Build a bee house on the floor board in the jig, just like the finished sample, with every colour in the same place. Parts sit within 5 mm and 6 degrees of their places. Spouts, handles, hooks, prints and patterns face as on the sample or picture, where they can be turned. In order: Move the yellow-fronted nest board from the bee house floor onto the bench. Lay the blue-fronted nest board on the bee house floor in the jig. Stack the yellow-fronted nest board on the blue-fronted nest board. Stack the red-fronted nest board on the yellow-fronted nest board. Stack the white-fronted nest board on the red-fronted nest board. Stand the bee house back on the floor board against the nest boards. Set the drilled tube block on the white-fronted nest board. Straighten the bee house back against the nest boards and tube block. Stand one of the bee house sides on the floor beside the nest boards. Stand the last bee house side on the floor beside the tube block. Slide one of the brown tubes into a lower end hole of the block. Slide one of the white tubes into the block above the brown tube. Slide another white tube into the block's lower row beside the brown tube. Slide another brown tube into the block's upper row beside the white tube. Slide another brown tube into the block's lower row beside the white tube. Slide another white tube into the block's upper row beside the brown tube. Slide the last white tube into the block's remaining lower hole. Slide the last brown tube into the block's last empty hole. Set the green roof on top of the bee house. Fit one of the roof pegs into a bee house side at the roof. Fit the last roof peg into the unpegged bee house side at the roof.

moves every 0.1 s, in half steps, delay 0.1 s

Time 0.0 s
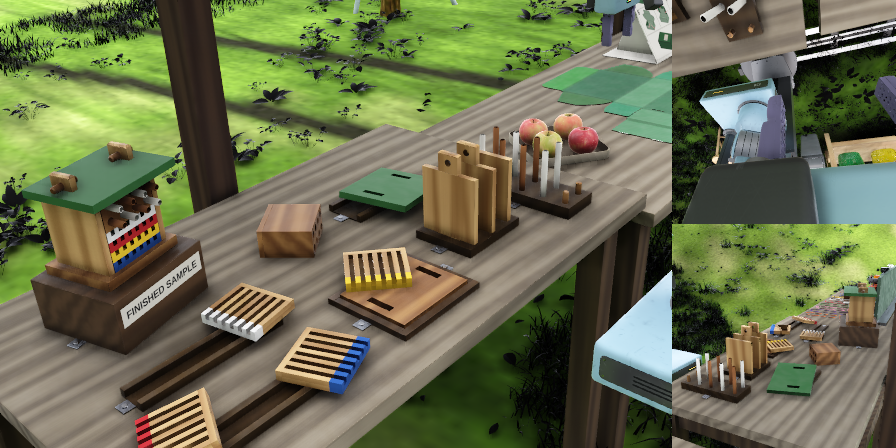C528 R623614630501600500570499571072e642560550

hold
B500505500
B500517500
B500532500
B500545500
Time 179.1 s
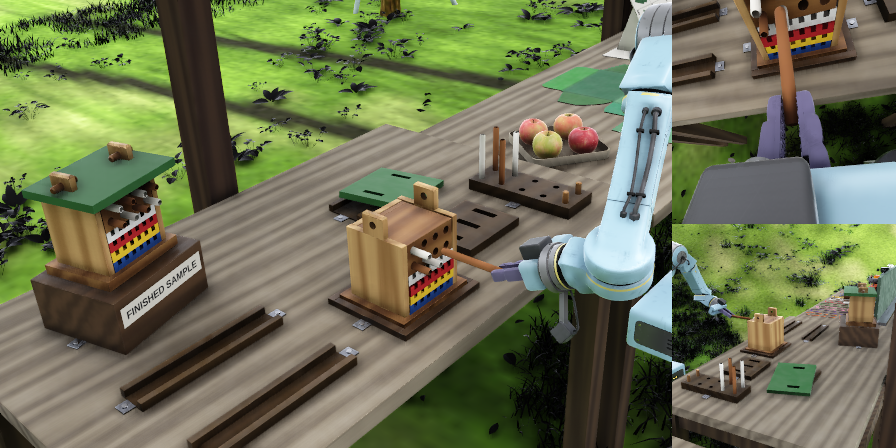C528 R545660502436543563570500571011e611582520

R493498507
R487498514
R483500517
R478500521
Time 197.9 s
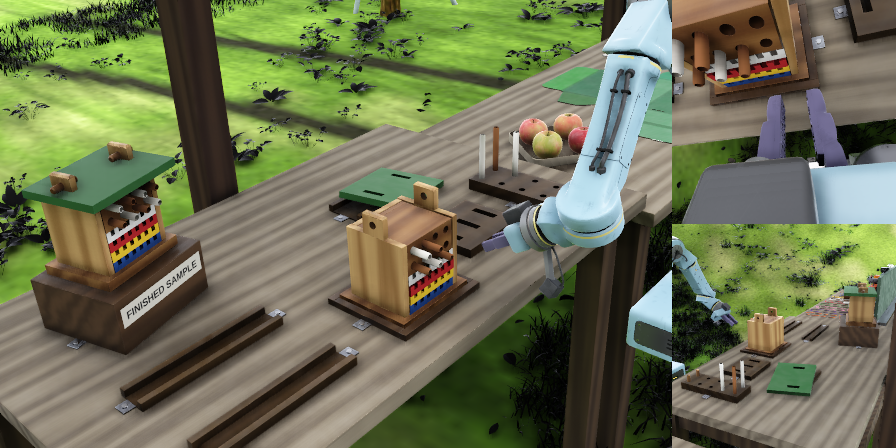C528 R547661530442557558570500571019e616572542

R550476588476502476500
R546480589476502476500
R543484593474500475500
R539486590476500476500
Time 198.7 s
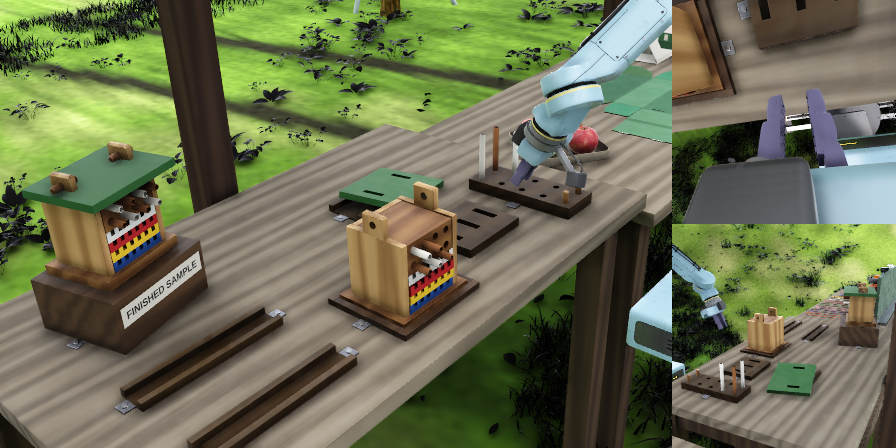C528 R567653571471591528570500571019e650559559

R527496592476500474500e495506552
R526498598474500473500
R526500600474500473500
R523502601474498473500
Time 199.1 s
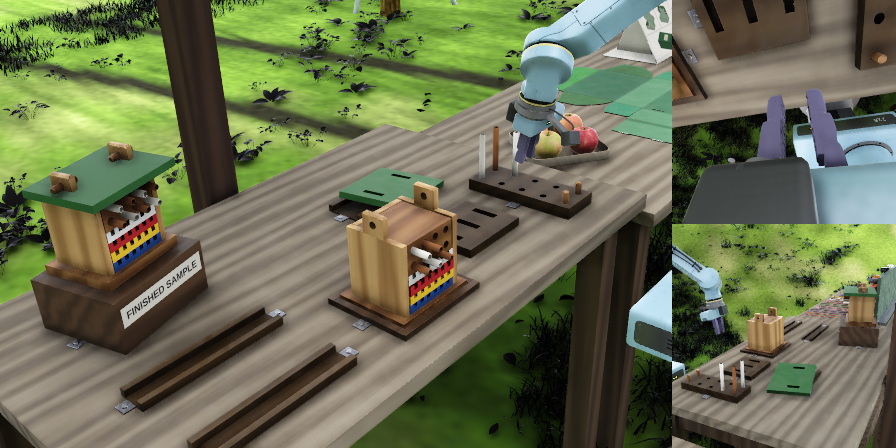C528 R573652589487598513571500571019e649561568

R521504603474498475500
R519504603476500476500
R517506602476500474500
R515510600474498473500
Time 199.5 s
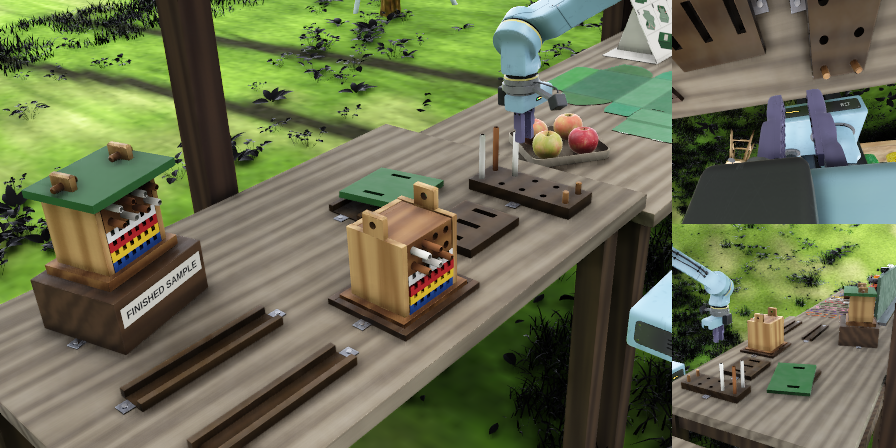C528 R578652612506600494571500571019e643567586

R513512600476498476500
R511516591477500478500
R508520572483500481500
R504522547488500488500
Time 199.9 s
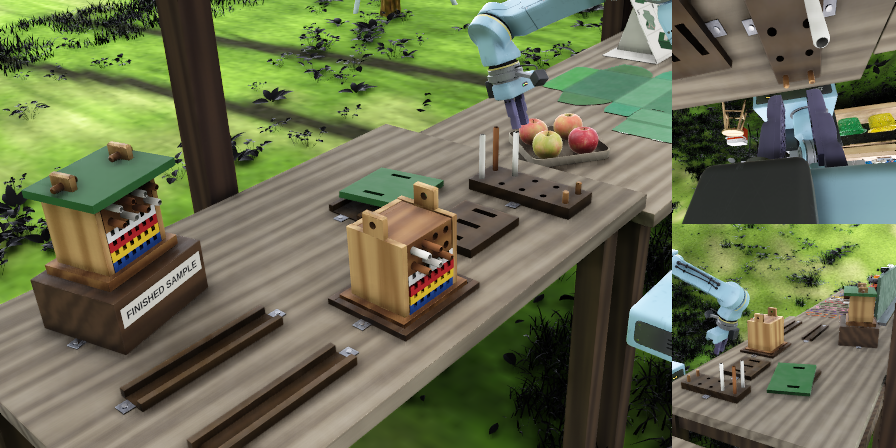C528 R581655633524594475571501571019e635580605

R502520525493500493500
R503514509
R500504502
hold
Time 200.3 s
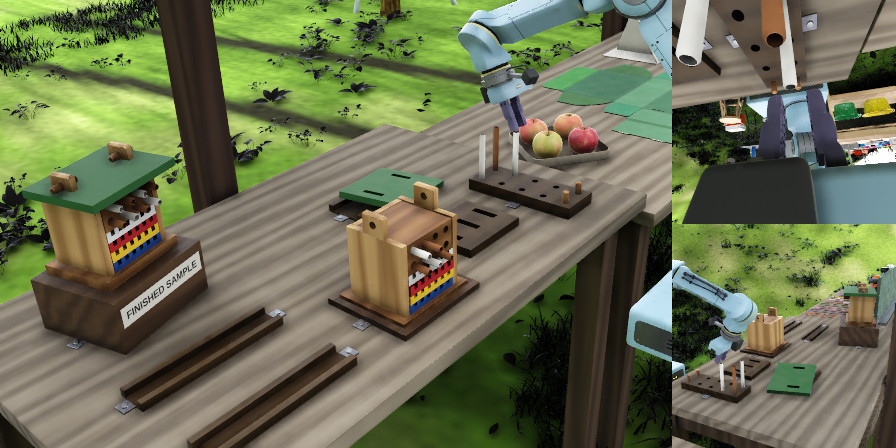C528 R582659640530591470571500571019e631587612

hold
hold
R500504500
R500510500
R500516500500500498500e500510510
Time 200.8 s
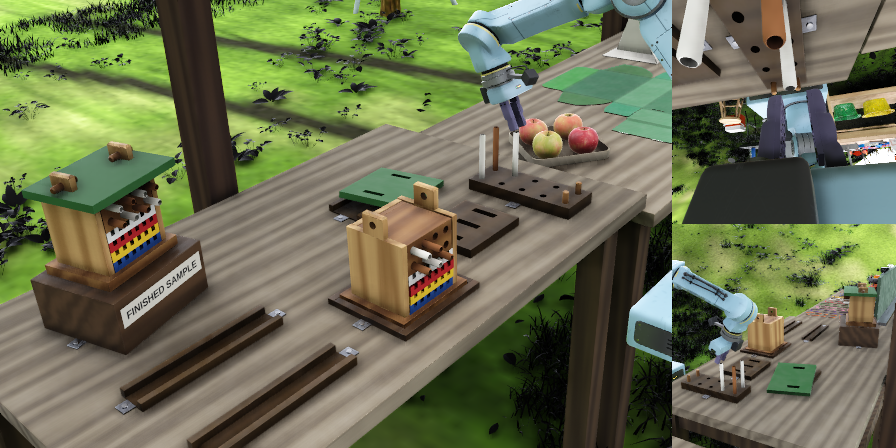C528 R582660640530591470570500571019e631587612

R498522502
R498526502
R500524500
R502518500
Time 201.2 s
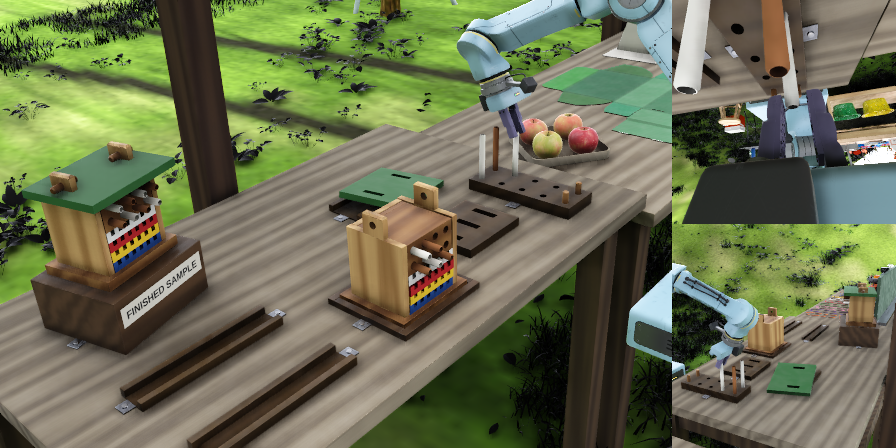C528 R581664640531590470570499571019e630589614

R500512500
R500506500
hold
hold
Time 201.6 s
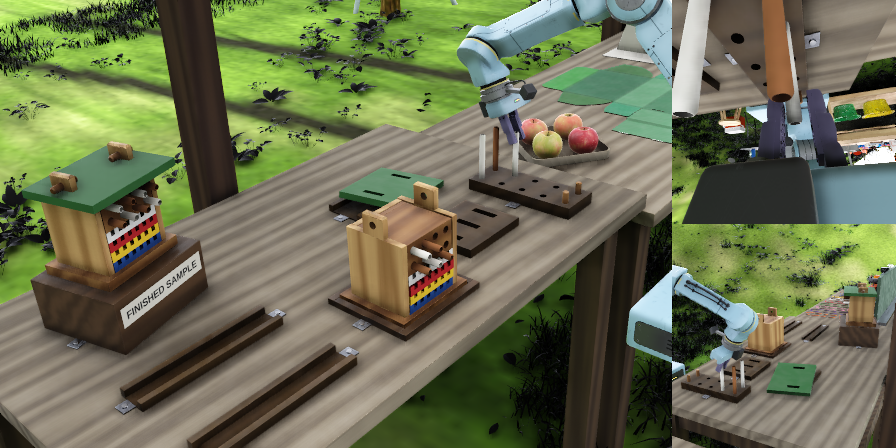C528 R581667640531590470570499571019e630590615

R500500500500500500490
hold
hold
hold
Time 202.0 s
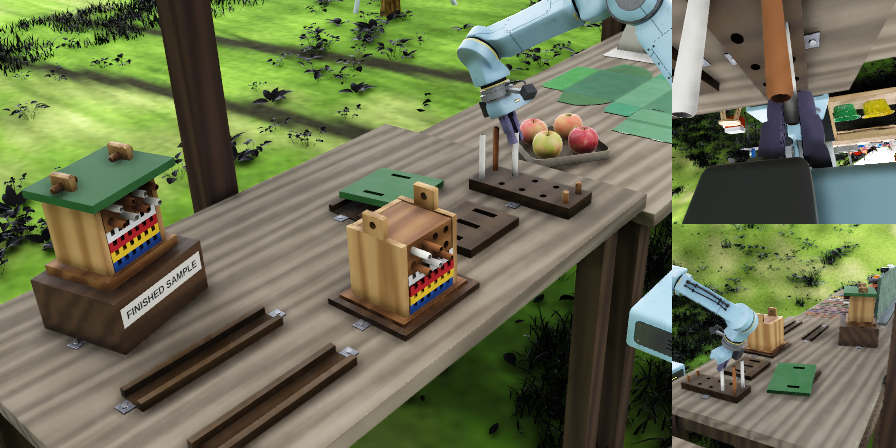C528 R581667640531590470570499571011e630590615

hold
R500500500500500500497
hold
hold
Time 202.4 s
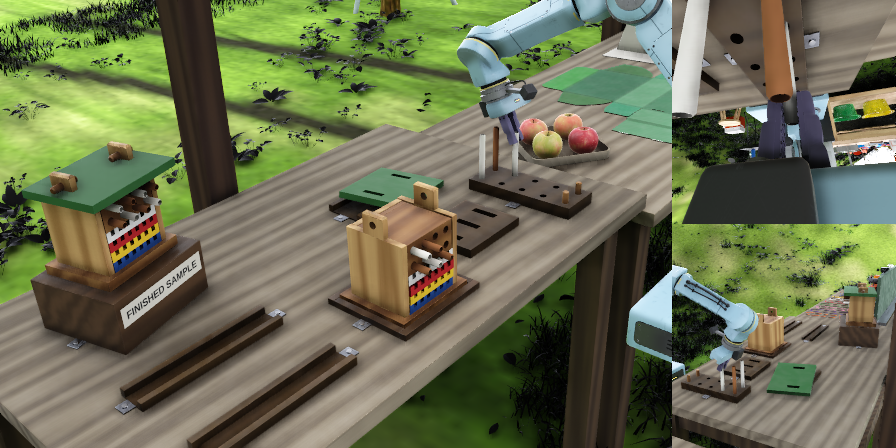C528 R582667640531590470570499571011e630590615

R500494500
R500484500
R500466500
R501452496502500502500
R498448475507500507500
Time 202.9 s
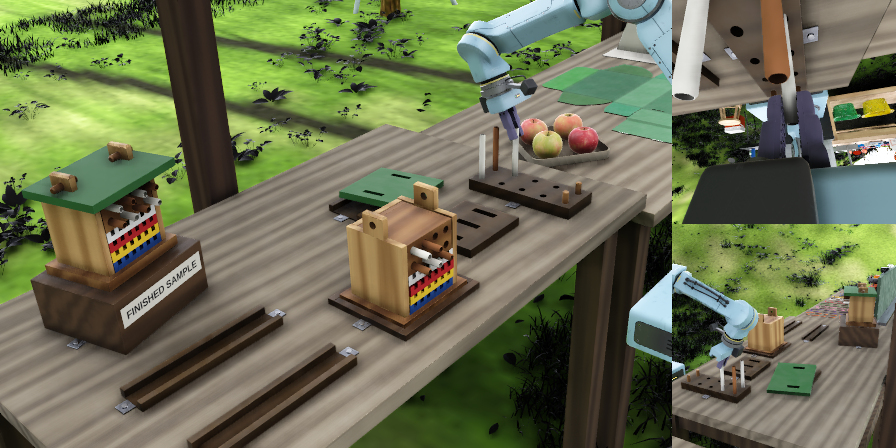C528 R582663640531590470570499571011e630589613

R492452452512500512500
R488466427517500517500
R483480408523500522500
R483490400524500524500
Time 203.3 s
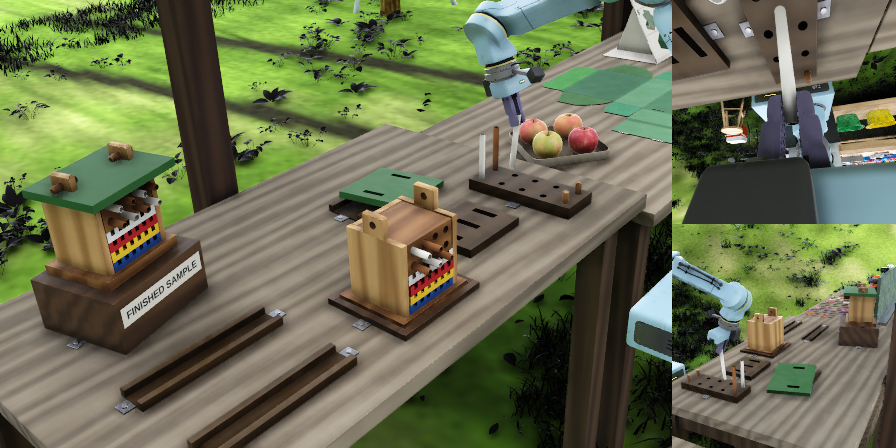C528 R580653631523595479570499571011e636578603

R481496399524500526500
R481498397526500527500
R481498399524502524500
R481500397524500524500
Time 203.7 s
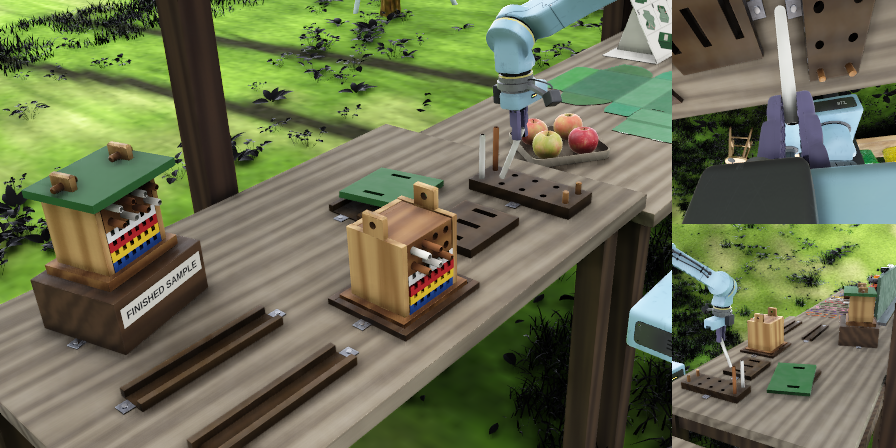C528 R576652609504600497570499571011e643566583

R483502398524500524500
R485504398524500524500
R485504400522500524500
R486504402521500522500
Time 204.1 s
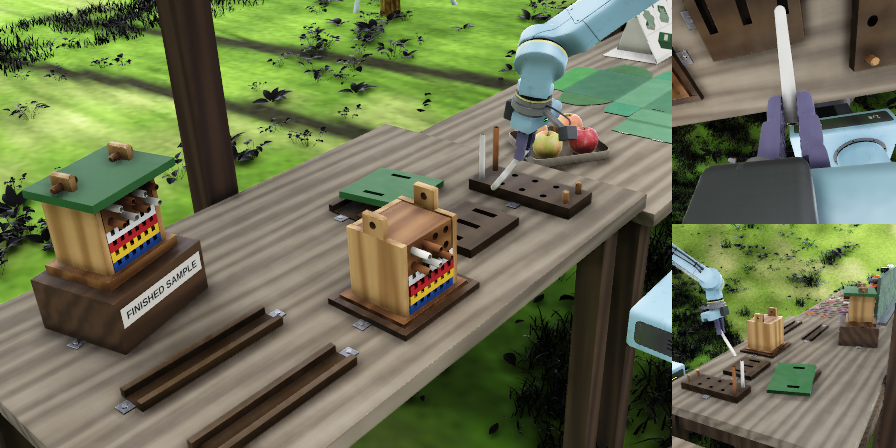C528 R572652586485598516571499571011e649561566

R490506407521500522500
R489508409521500522500
R489506409521500520500
R488508407521502520500
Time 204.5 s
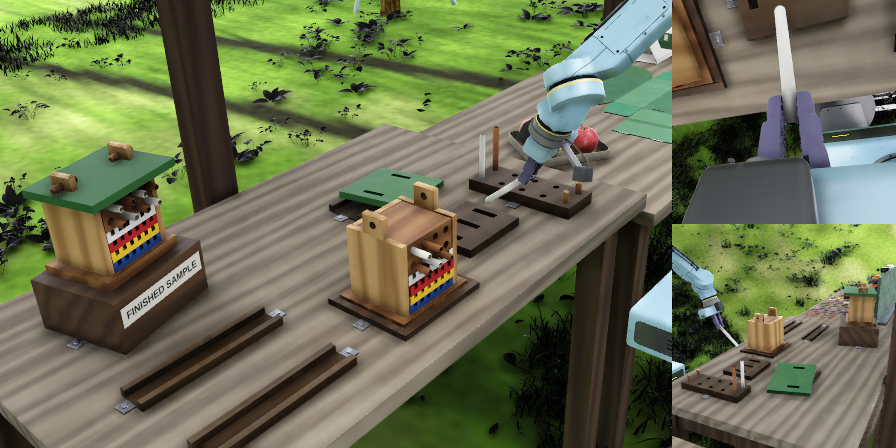C528 R569653565469590531570500571011e650559556

R486508402521502522500
R485508400522500524500e436514483
R483510400524500524500
R477510399524500524500
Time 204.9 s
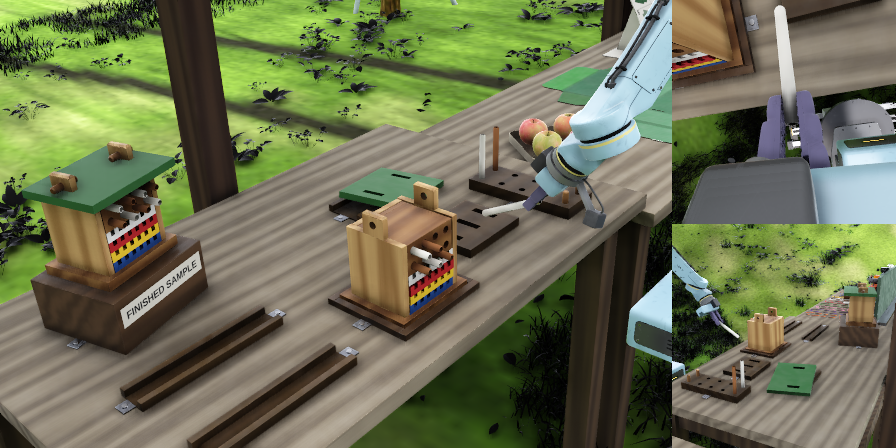C528 R566655543456578545570499571011e641561552

R472510400522498524500
R468510405522498524500
R462512404522500524500
R459512418521500522500
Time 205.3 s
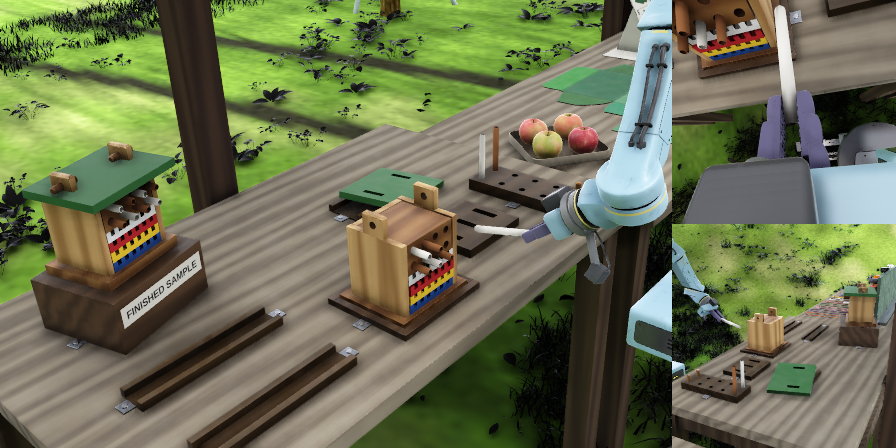C528 R560657521443559557570500571011e622569540

R459510440517500517500
R467506468512500512500
R478502488
R490500498502500502500
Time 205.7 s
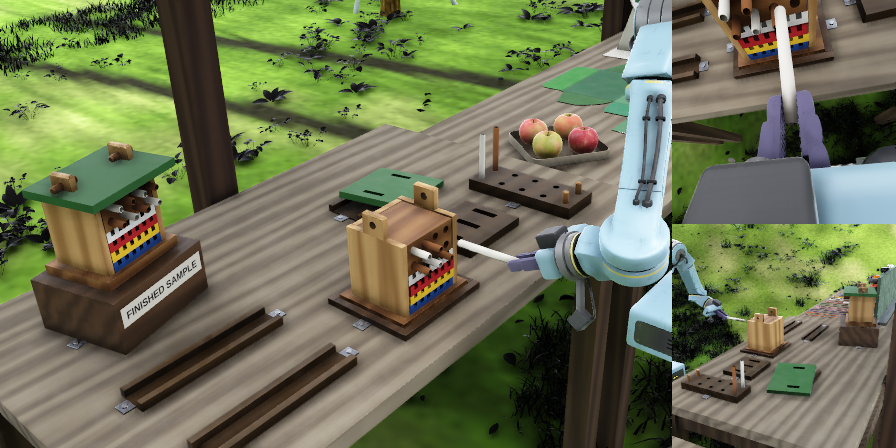C528 R551660507436543564571500571011e611579525

R496500501
hold
hold
hold
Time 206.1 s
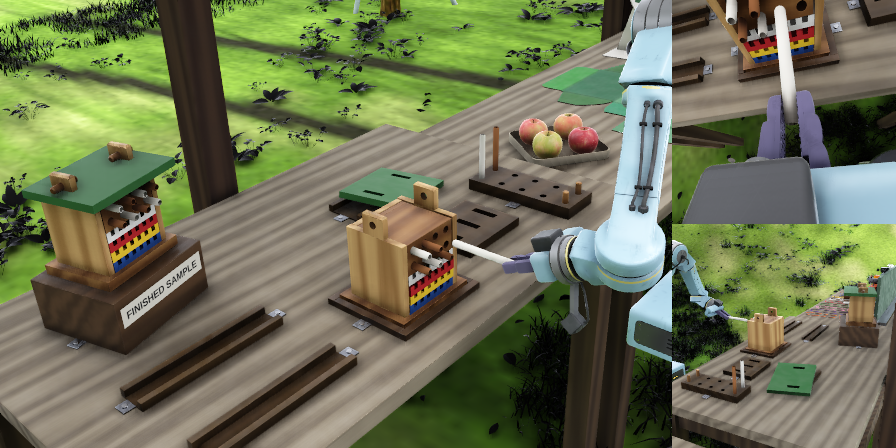C528 R550660507436543564571500571011e611580525

R498500502
R493500507
R486500512
R481500517500498500500
R479500519
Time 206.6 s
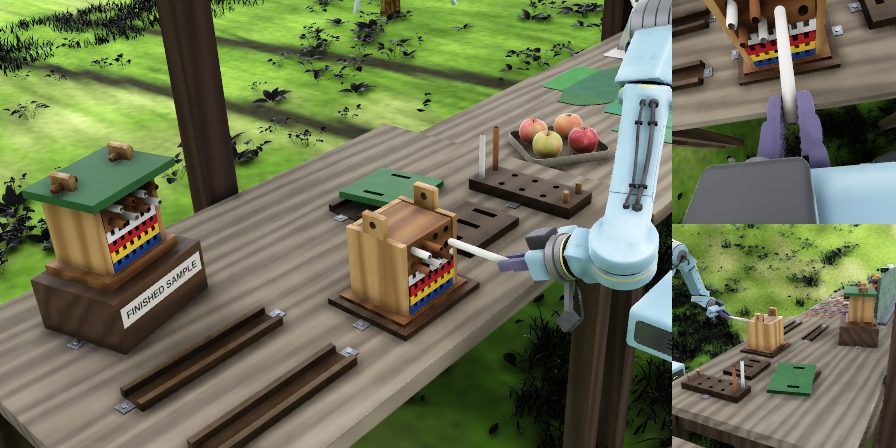C528 R548660509436543564570500571011e610580526

R480500521
R483500515
R487500514
R490500510
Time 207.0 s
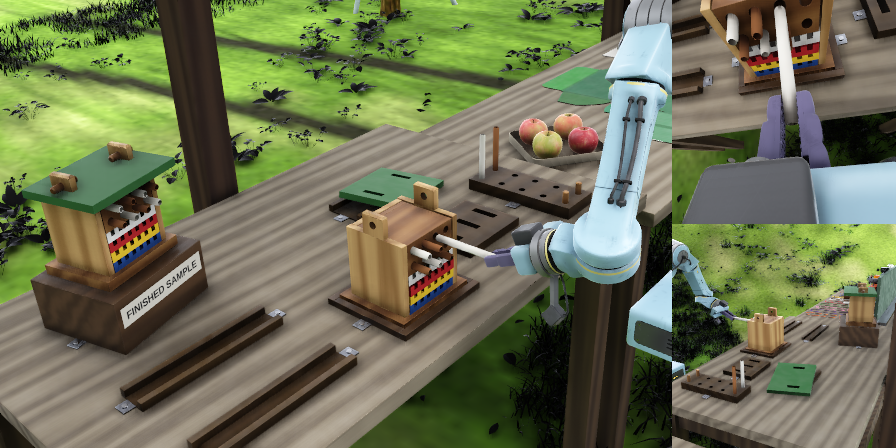C528 R544660513435543563570500571011e609580528

R490500510
R493500507
R495500503
hold
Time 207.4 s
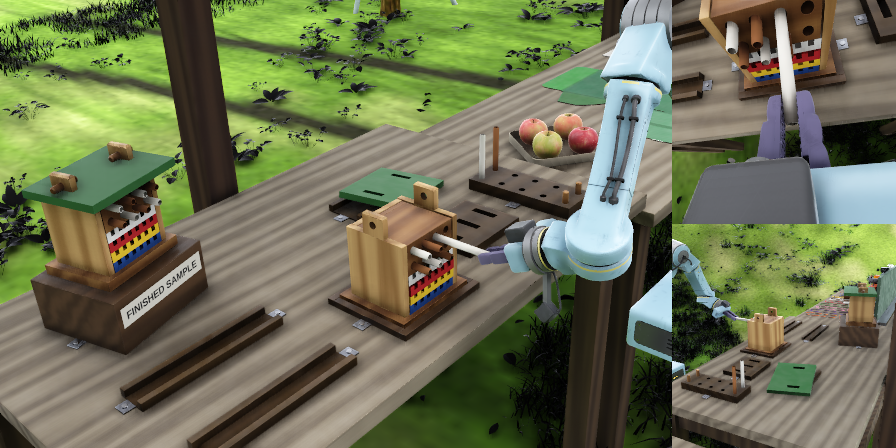C528 R542660515435542563570500571011e609580530

hold
hold
R495500505
R490500510
R483500517
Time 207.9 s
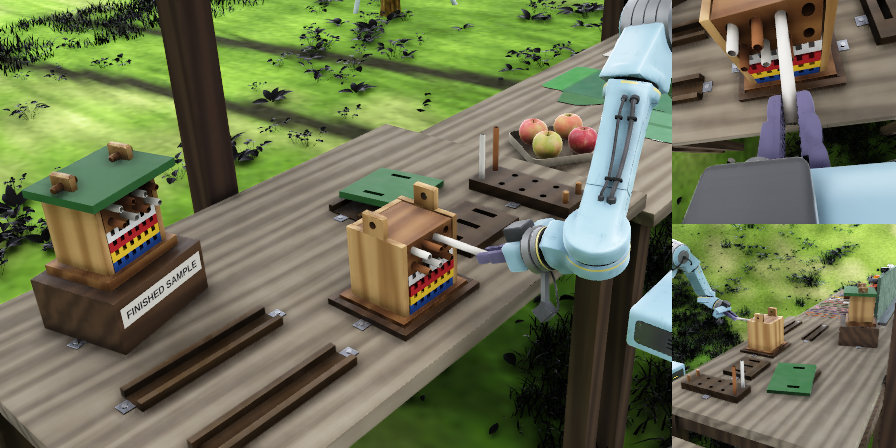C528 R541660516435542564570500571011e608580530

R478500523
R473500528
R471500529
R468500531
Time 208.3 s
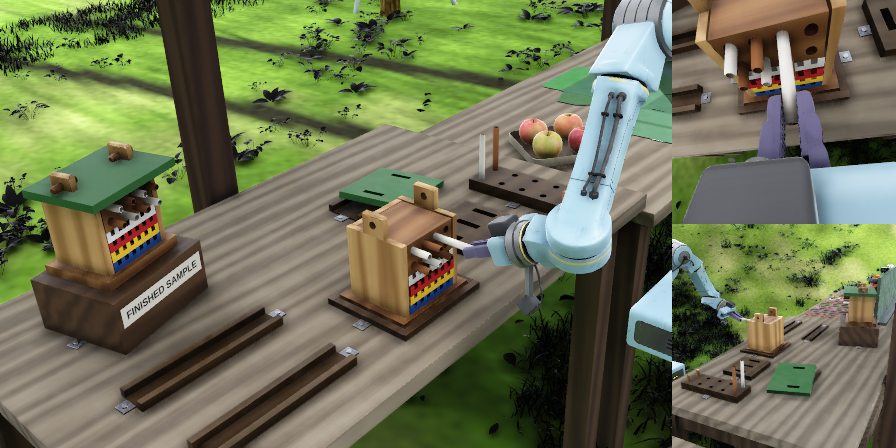C528 R535660522435542564570500571011e607580534

R468500531
R471500529
R474500524
R481500517
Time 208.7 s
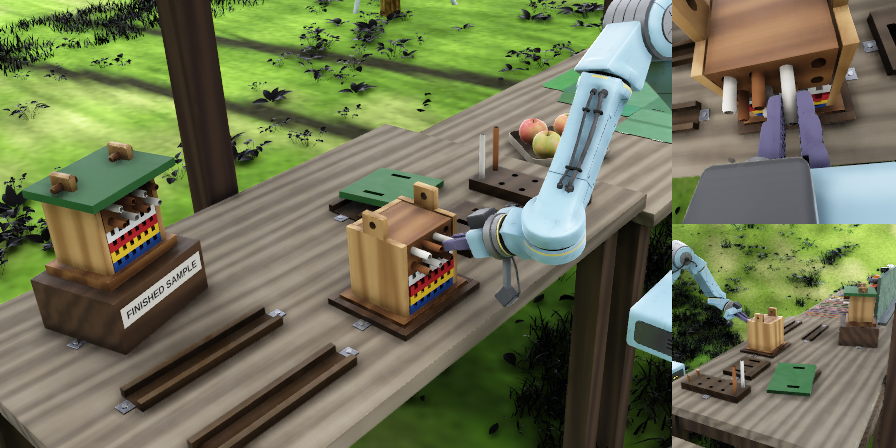C528 R530660528435542564570500571011e605581536

R488500512
R493500507
hold
hold
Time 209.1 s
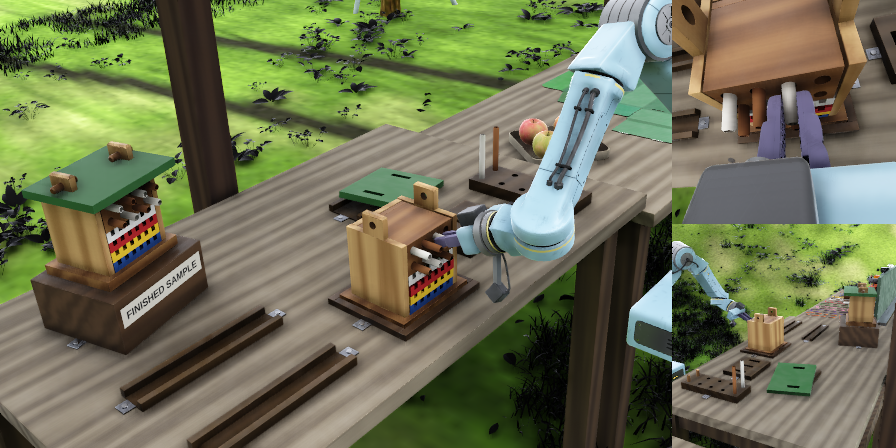C528 R527660530435542564570500571011e604582538

hold
R500500500498500500508
hold
hold
hold
